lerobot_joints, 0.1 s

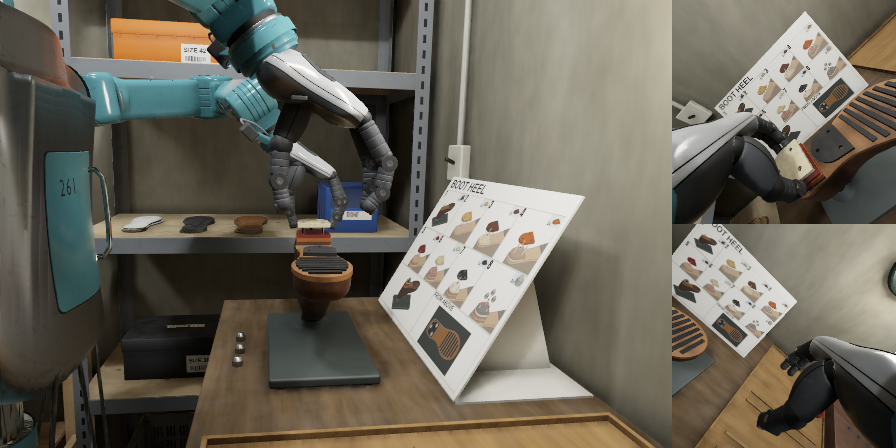R joints 107 63 -84 137 -111 91 -101, 415 -230 267, 0 0 -100, 100 -10 0, 69, tips 15 5 124, 21 89 126, 4 89 125. L joints 105 39 -99 123 57 -77 84, 470 113 194, 0 0 -100, -100 9 0, 49, tips 15 -14 124, 24 -78 125, 7 -78 125. Torso joints 345. Base. Camera 308 -702 314, 24 96 -15, 97 -24 2
{"right_j1.pos": 107.0, "right_j2.pos": 62.6, "right_j3.pos": -83.6, "right_j4.pos": 137.3, "right_j5.pos": -110.9, "right_j6.pos": 90.8, "right_j7.pos": -101.0, "right_grip.pos": 72, "right_thumb_x.pos": 15.3, "right_thumb_y.pos": 4.5, "right_thumb_z.pos": 124.2, "right_index_x.pos": 20.7, "right_index_y.pos": 88.8, "right_index_z.pos": 125.6, "right_middle_x.pos": 3.7, "right_middle_y.pos": 88.7, "right_middle_z.pos": 125.4, "left_j1.pos": 104.6, "left_j2.pos": 39.1, "left_j3.pos": -99.1, "left_j4.pos": 122.8, "left_j5.pos": 56.8, "left_j6.pos": -77.3, "left_j7.pos": 84.0, "left_grip.pos": 51, "left_thumb_x.pos": 15.3, "left_thumb_y.pos": -14.3, "left_thumb_z.pos": 124.5, "left_index_x.pos": 24.0, "left_index_y.pos": -78.4, "left_index_z.pos": 125.3, "left_middle_x.pos": 6.7, "left_middle_y.pos": -78.2, "left_middle_z.pos": 125.1, "t1.pos": 344.5, "forward.pos": 0.0, "left.pos": 0.0, "turn_left.pos": 0.0}

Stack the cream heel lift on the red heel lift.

{"right_j1.pos": 107.0, "right_j2.pos": 62.6, "right_j3.pos": -83.6, "right_j4.pos": 137.3, "right_j5.pos": -110.9, "right_j6.pos": 90.8, "right_j7.pos": -101.0, "right_grip.pos": 72, "right_thumb_x.pos": 15.8, "right_thumb_y.pos": 4.3, "right_thumb_z.pos": 124.2, "right_index_x.pos": 20.7, "right_index_y.pos": 89.0, "right_index_z.pos": 125.6, "right_middle_x.pos": 3.8, "right_middle_y.pos": 88.0, "right_middle_z.pos": 125.5, "left_j1.pos": 104.5, "left_j2.pos": 39.1, "left_j3.pos": -99.2, "left_j4.pos": 122.8, "left_j5.pos": 56.6, "left_j6.pos": -77.3, "left_j7.pos": 84.1, "left_grip.pos": 36, "left_thumb_x.pos": 16.2, "left_thumb_y.pos": -25.7, "left_thumb_z.pos": 123.3, "left_index_x.pos": 23.5, "left_index_y.pos": -72.5, "left_index_z.pos": 124.9, "left_middle_x.pos": 6.6, "left_middle_y.pos": -73.1, "left_middle_z.pos": 124.2, "t1.pos": 344.5, "forward.pos": 0.0, "left.pos": 0.0, "turn_left.pos": 0.0}
